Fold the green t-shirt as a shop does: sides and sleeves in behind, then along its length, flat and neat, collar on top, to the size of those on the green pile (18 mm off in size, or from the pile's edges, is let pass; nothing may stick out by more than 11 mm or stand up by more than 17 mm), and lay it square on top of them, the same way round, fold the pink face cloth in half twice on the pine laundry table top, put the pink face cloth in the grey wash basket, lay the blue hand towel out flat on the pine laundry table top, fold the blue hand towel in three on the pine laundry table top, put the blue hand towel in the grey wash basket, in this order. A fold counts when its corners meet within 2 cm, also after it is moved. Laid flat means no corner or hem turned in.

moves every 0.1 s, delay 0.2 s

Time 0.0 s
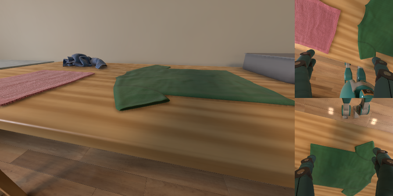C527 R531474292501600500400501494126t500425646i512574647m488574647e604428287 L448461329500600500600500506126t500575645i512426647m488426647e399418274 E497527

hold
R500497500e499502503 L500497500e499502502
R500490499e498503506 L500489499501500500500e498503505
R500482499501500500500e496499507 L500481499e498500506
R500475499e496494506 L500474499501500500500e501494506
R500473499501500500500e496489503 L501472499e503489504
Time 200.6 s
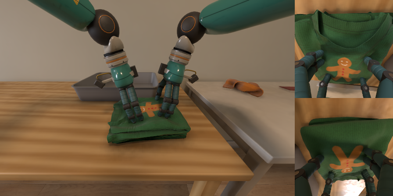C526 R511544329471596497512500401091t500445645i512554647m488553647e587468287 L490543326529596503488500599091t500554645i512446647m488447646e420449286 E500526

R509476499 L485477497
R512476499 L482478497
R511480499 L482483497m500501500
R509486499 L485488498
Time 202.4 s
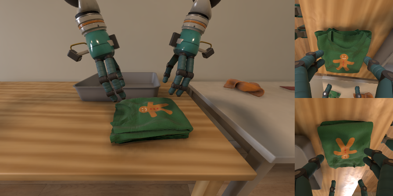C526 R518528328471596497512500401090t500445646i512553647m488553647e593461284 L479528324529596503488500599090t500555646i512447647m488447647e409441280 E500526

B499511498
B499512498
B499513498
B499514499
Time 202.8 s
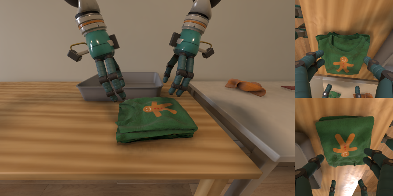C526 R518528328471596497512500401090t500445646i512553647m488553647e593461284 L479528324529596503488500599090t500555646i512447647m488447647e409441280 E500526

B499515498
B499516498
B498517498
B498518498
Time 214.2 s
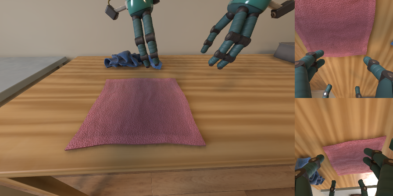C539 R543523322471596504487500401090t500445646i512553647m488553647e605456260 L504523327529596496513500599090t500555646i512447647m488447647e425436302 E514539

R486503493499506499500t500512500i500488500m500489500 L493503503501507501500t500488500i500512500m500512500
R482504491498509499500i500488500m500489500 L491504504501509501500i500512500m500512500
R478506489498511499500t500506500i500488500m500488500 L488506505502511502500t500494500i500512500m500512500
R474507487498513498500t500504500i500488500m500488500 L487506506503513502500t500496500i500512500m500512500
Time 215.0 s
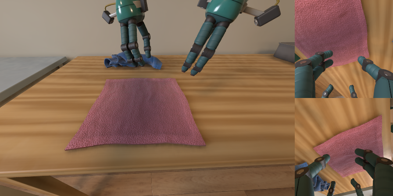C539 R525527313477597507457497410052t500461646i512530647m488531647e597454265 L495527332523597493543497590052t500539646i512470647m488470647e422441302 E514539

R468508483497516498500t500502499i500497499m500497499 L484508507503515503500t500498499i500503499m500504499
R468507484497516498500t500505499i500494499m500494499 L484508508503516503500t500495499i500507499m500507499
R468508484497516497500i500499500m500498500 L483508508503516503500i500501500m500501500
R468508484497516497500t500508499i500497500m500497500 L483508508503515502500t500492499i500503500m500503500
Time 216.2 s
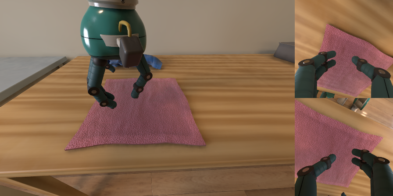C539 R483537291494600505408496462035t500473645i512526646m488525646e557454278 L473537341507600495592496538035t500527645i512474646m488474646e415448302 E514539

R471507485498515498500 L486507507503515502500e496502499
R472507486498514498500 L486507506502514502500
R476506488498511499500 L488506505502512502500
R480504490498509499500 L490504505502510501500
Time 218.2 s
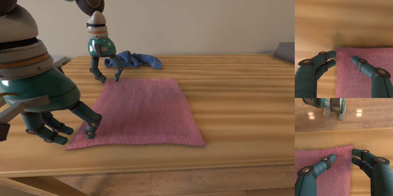C539 R462553279500600500400500496035t500473645i512526646m488525646e531465276 L461553346500600500600500504035t500527645i512474646m488474646e413456303 E514539

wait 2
R500502500 L499502500
R500503500 L499503500
L500502500
hold
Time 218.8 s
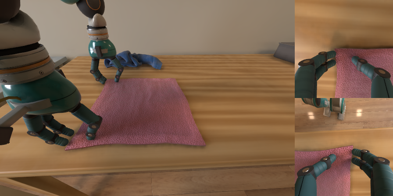C539 R462554279500600500400500496035t500473645i512526646m488525646e531466276 L461554346500600500600500504036t500527645i512474646m488474646e413457303 E514539

hold
R500501500
R500502500
R500502500 Lt500501501
hold
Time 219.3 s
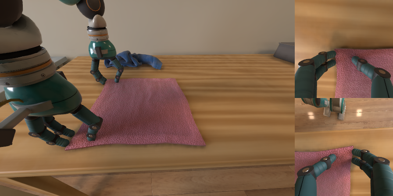C539 R462554279500600500400500496035t500473645i512526646m488525646e531466275 L461554346500600500600500504035t500527645i512474646m488474646e413457303 E514539

hold
R500502500
R500503500
Rt500499501
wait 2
R501502500t500504500i500496500m500495500 L501501500t500495500i500504500m500504500
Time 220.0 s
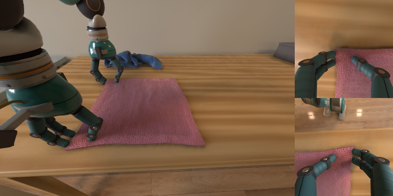C539 R462555279501600500400501496035t500473645i512526646m488525646e531467275 L461554346500600500600500504035t500527646i512474646m488474646e413457303 E514539

R502502500 L502501500
R503502500t500505500 L502501500t500495500i500504500
R502502500t500504500i500496500m500495500 L502501500t500495500i500504500m500504500
R502502500t500504500i500496500m500495500 L502501500t500495500i500504500m500504500
R503502500t500504500 L503501500t500495500i500504500m500504500
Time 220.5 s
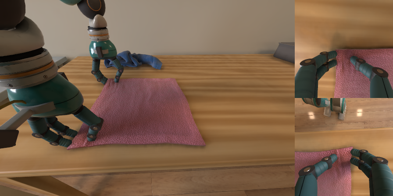C539 R463555279501600500400501496027t500477645i512522646m488521646e531466276 L462554346500600500600500505028t500523646i512478646m488478646e414457303 E514539

R503502500t500504500i500496500m500495500 L503501501t500495500i500504500m500504500
R503502500t500504500i500496500m500495500 L503502501t500495500i500504500m500504500
R503502500i500496500m500495500 L502501500t500495500i500504500m500504500
R503502500t500503501i500496501m500495500 L502501500t500495500i500504500m500504500
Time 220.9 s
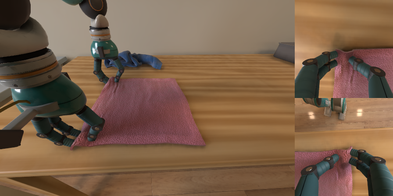C539 R464555279500600500400500496018t500482645i512518646m488515647e533466276 L463554346500600500600500505017t500516645i512483646m488482646e415457304 E514539

R503502500t500503501i500496501m500495500 L502502500t500495500i500504500m500504500
R503501500t500503501i500496500m500495500 L503502500t500494500i500505500m500504500
R503502500t500504501i500494500m500495500 L503502500t500494500i500506500m500504501
R502502500t500504501i500494500m500495500 L502502500t500499499i500502499m500505500
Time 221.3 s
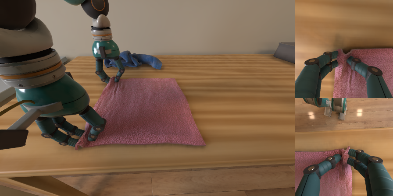C539 R465555279500600500400500496009t500486645i512514647m488511647e534466276 L464554346500600500600500505011t500513646i512484647m488486646e416457304 E514539

Rt500504501i500494500m500494500 L502502500t500500499m500505500
R501502500t500500499i500493499m500493499 Lm500506499
Rt500500499i500492499m500492499 Lm500506500
Ri500492498m500496498 Li500501500m500506500
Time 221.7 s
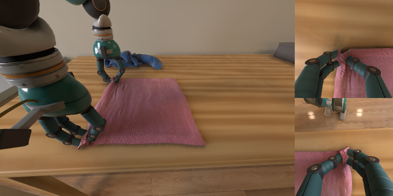C539 R466554279500600500400500496004t500488646i512511648m488508648e535466277 L465554346500600500600500505008t500512645i512484647m488489647e416457304 E514539

Rt500501500i500492499 Lm500506499
Rt500502499i500496498m500495498 Lm500508499
Rt500507498i500494497m500491497 Lt500497499i500503499m500505498
Rt500511496i500491495m500488496 Lt500493497i500506498m500508496
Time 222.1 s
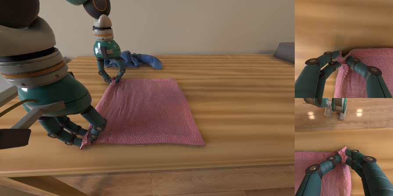C539 R466554279500600500400500496003t500486646i512507648m488507648e535466277 L465554346500600500600500505007t500513646i512485647m488492648e416457304 E514539

Rt500512495i500489495m500488495 Lt500488495i500509497m500510495
hold
Ri500491496
hold
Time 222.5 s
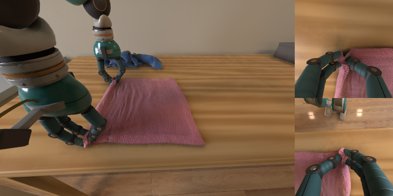C539 R466554279500600500400500496001t500487645i512505647m488505648e535466277 L465554346500600500600500504002t500510645i512490645m488493647e416457304 E514539

R501500500 L501499501
R502497500 L502496501
R503493500 L503492501
R504489500 L504488500
R506486500e507487501 L506486500m500511495
R508484500e509485502 L508484500
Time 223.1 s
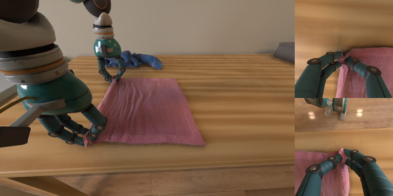C539 R467552279500600500400500495000t500487645i512505647m488504647e536464277 L466551346500600500600500504002t500510645i512490645m488493647e416456304 E514539

R510481501 L511482500
R513480500 L513481500
R515480500 L516480501e511488501
R517482500 L518482501
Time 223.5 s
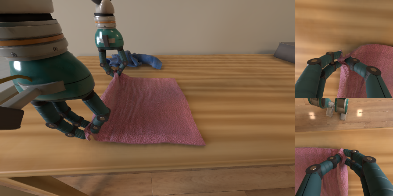C539 R471544280500600500400500496000t500487645i512505647m488504647e542457278 L470544346500600500600500504002t500510645i512490645m488493647e418451304 E514539

R519483501 L519485501
R520486501 L519487501
R522489501 L521489501
R524491501 L524491501
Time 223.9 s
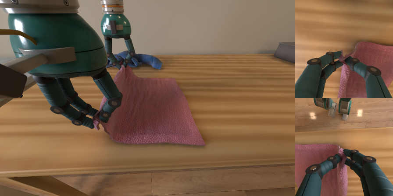C539 R479536280500600500400500496000t500487645i512505647m488504647e551452278 L478536346500600500600500504002t500510645i512490645m488493647e424448305 E514539

R524493500e523491498 L525493500
R524495500e523491497 L524495501
R524498501 L524498501
R524502501 L524502501
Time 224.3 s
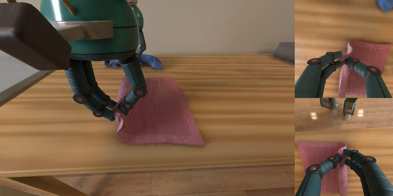C539 R489533280500600500400500495000t500487645i512505647m488504647e561448277 L488532346500600500600500504002t500510645i512490645m488493647e432448306 E514539

R523506501 L523507501
R523510501 L522511501
R522514501 L521513501
R522516501 L521515501
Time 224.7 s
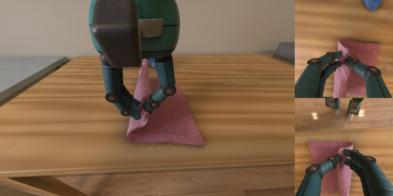C539 R501535281500600500400500495000t500487645i512505647m488504647e570448276 L500534347500600500600500505002t500510645i512490645m488493647e442451307 E514539

R521515501 L521516501
R520515501 L521515501
R519514501e514504496 L519514500501500500500
R517514501 L517514500
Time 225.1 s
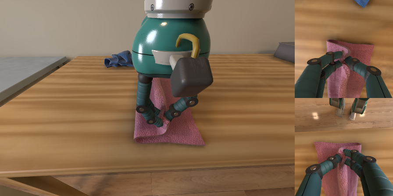C539 R509541282500600500400500495000t500487645i512505647m488504647e578452274 L508540347500600500600500505002t500510645i512490645m488493647e452458306 E514539

R514512501 L514512501
R512511500 L511511500
R509509500 L509508500
R507507500 L507507500
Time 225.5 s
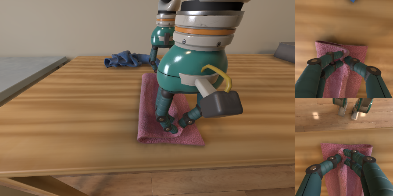C539 R517547282500600500400500495000t500487645i512505647m488504647e583454273 L516546347500600500600500505002t500510645i512490645m488493647e459463305 E514539

R504503501 L504504501
hold
hold
R500501499
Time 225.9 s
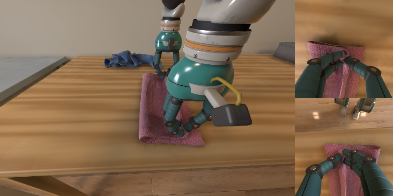C539 R519549282500600500400500496000t500487645i512505647m488504647e585455272 L517548348500600500600500505002t500510645i512490645m488493647e462465304 E514539

R501502499 L501501500
R503503499 L502503500
R504504499 L502504500
R504504499 L501504501
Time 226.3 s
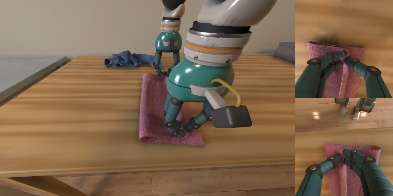C539 R519550282500600500400500496000t500487645i512505647m488504647e585456272 L518549347500600500600500505002t500510645i512490645m488493647e462466304 E514539

R504504500 L501503501
R503504500 L501503501
hold
hold
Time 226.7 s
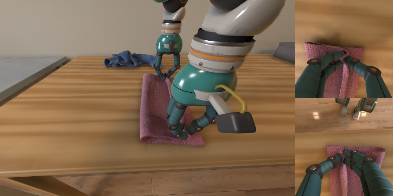C539 R521551282500600500400500495000t500487645i512505647m488504647e586457272 L518550348500600500600500505002t500510645i512490645m488493647e463467304 E514539

hold
R501500500500500498500t500508496i500495497m500493496 L501500500500500498500t500494497i500502499m500507497
R503500500500500497500t500496499i500508500m500508499 L503500500500500497500t500506500i500492501m500494499
R503500500500500497500t500483500i500522500m500523500 L503500500500500497500t500519501i500481501m500480500
R502500500500500497500t500479501i500526500m500523500 L502500500500500496500t500523501i500479501m500478500
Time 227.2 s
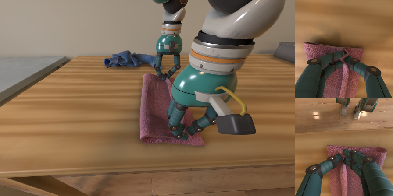C539 R521551282502600500400502495001t500487645i512505647m488504647e585456272 L519550348502600500600498505002t500510645i512489645m488492647e463467304 E514539

R502499500500500496500t500482501i500523500m500524500 L502500500500500496500t500519501i500483501m500478500
R503499500500500496500i500513500 L502500500500500497500i500491500
R503500500500500496500m500508500 L503500500500500496500m500494500
R503500500500500496500m500503500 L503500500500500496500m500498500
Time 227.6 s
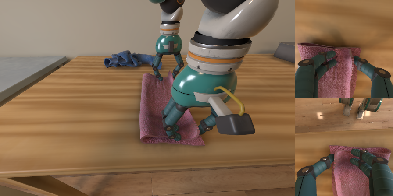C539 R522551282507600500400507495044t500468646i512530647m488528647e583456273 L520550348507600500600493505045t500532646i512469647m488471647e460467305 E514539

R502499500500500497500 L502499500500500497500
R502499501500500497500 L503499500500500497500
R503499501501500496500 L503500500500500496500
R503499500501500496500 L502500500500500496500
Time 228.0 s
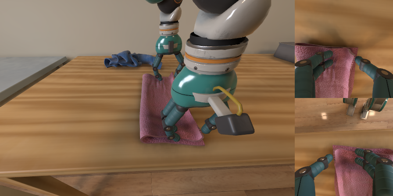C539 R524551282512599500401512495050t500466646i512533647m488533647e581455274 L521550348512599501599488505050t500534646i512467647m488467647e458467305 E514539

R502499499500500497500 L502499500500500496500
R502499500500500497500 L502499500500500496500
R503499500500500496500 L503499500500500497500
R503499500500501496500 L503498500500500497500
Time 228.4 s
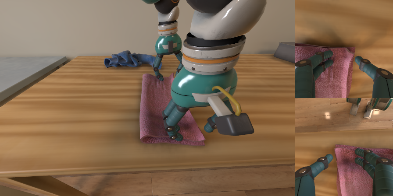C539 R525550282518598501402518495050t500466646i512533647m488533647e579454274 L523550348519598501598481505050t500534646i512467647m488467647e455467306 E514539

R502499500500501496500 L502499500500500496500
R501499500500500497500 L500499500500500496500
hold
R500500500500500499500
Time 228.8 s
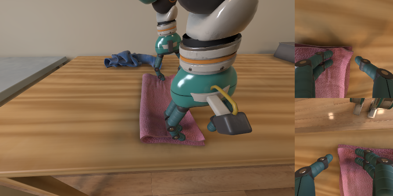C539 R526550282523597501403523496050t500466646i512533647m488533647e576454275 L524549348523597501597477505050t500534646i512467647m488467647e453467306 E514539

hold
hold
R502498500 L503499501
R505497500 L506497501
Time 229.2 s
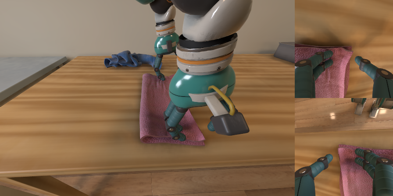C539 R526550282525597501403525496050t500466646i512533647m488533647e576454275 L524549348524597501597476505050t500534646i512467647m488467647e452467306 E514539

R508496499e507493497 L510495502
R511496498e508492496 L512495503
R512497498 L513497503
R512499499 L514499503
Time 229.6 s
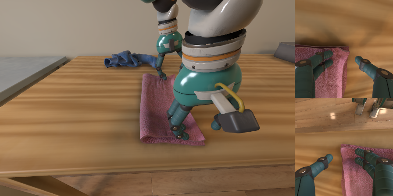C539 R529548281525597501403525496050t500466646i512533647m488533647e579451274 L527548349524597501597476505050t500534646i512467647m488467647e457468305 E514539

R512501499 L515501503
R512501499 L515501502501500500500
R510504500 L512503501
R507506500 L508505501
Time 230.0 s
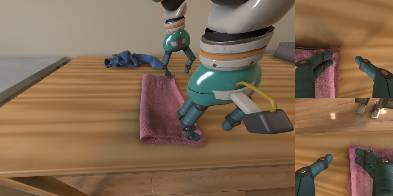C539 R534548281524597501403524496050t500466646i512533647m488533647e583450272 L533547350524597501597476505050t500534646i512467647m488467647e465470303 E514539

R504507500 L505508501
R502507500 L503507501
L501504500
R500501500
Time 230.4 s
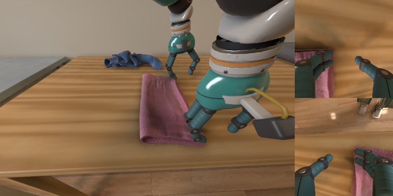C539 R537551281524597501403524496050t500466646i512533647m488533647e585452272 L536550350524597501597476505050t500534646i512467647m488467647e469473301 E514539

L500501500
hold
R500500500 L500499500
R499496500 L499494499
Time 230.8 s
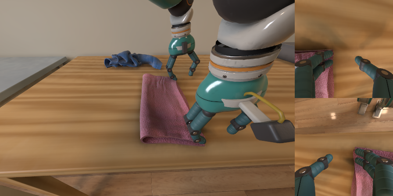C539 R537551281524597501403524496050t500466646i512533647m488533647e585453272 L536551350524597501597476505050t500534646i512467647m488467647e469474301 E514539

R498490500 L497489497
R495485500 L493485494
R492484501 L490486490499500500500
R487489501501500500500 L486490486498500500500
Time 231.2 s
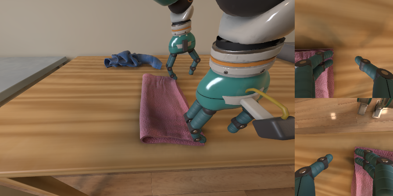C539 R536548281524597501403524496050t500466646i512533647m488533647e585450272 L535547349524597502597476504050t500534646i512467647m488467647e465469303 E514539

R482495501 L482496482497501500500e473484507
R477498500501499500500 L478499480497501500500
R474499500502499500500 L476499477497500500500
R471499500502500500500e473500508 L474500475497500500500
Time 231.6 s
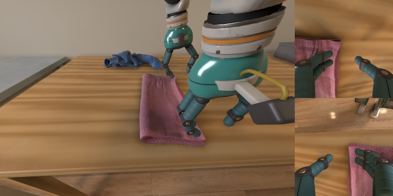C539 R530544281524597502403524496050t500466646i512533647m488533647e579449274 L529544343524597499597476504050t500534646i512467647m488467647e453462306 E514539

R469499501502500500500 L474499475497500500500
R469499502502500500500 L474499475496500500500
R472500501502500501500 L475500477496501500500
R476501501502500501500 L477501479497501500500
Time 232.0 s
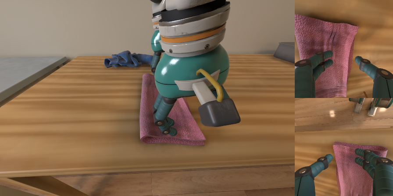C539 R516544282525597506403525496050t500466646i512533647m488533647e567450277 L517543330525597494597476506050t500534646i512467647m488467647e439457307 E514539

R482503502 L480502482497500500500
R486510502501500500500 L483508485498500500500
R489517502 L486516488
R492517503 L490517491
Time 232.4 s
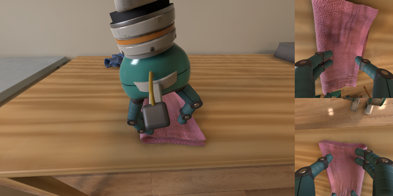C539 R507546282524597508403524497050t500466646i512533647m488533647e559453278 L508545322525596491597475506050t500534646i512467647m488467647e429455307 E514539

R496512503 L494513495
R499506501 L497507498
R500502500
hold
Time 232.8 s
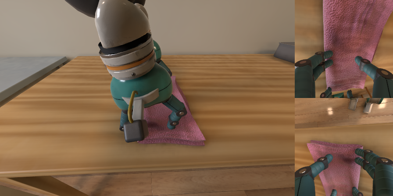C539 R504551283524597508403524497050t500466646i512533647m488533647e556457279 L505550320525596491597475506049t500534646i512468646m488468647e427458306 E514539

L500503500
Li500498501m500498500
hold
R500501500 Li500498501m500497500
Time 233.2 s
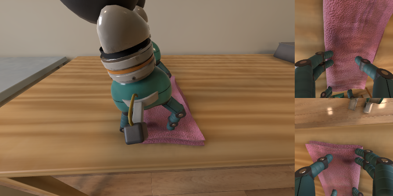C539 R504551283524597508403524497050t500466646i512533647m488533647e556457279 L505550319525596491597476506049t500534646i512468647m488468646e427458307 E514539

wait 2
R500501500
L500502501i500498501
Lm500497501
hold
Li500498500
hold
R500500501t500505500i500496500m500496500 L499501501t500495500i500504500m500503500
R501495501499499501500i500495500m500495500 L499497501500499501500i500505500m500505500
R503488501499498502500t500505500m500495500e508488499 L499491502501498501500t500495500i500505500m500505500
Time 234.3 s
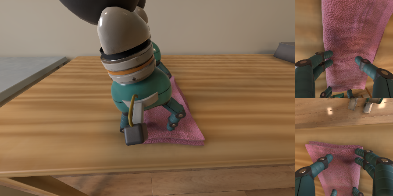C539 R504552283524597508403524497049t500466646i512532646m488533647e556457279 L504550319525596491597476506049t500534646i512468647m488467647e427458307 E514539

R505481501499497503500i500498500m500498500 L499484502501496502500t500497499i500502499m500502499
R507478502498495504500t500506498i500496499m500495499 L499481503501494502500t500493498i500505499m500505499e501482498
R511481505497492504500t500503500i500499500m500498500 L498485504500492502500t500499500i500501500m500501500
R515488506497489504500t500501500i500499500m500499500 L497491506499489503500
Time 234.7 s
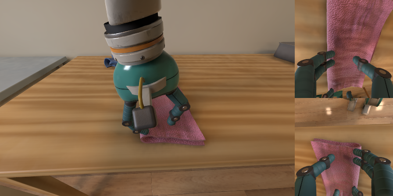C539 R507543284518598507402519490037t500473645i512527646m488527646e562451278 L504543321522597494597478513036t500527645i512473646m488473646e427452306 E514539

R520492510497486504500t500498501 L495494510499486503500
R524491516497484504500 L495495512499484502500
R528492519497483504500 L494496514499483502500
R528493522497482504500 L494497516498483502500
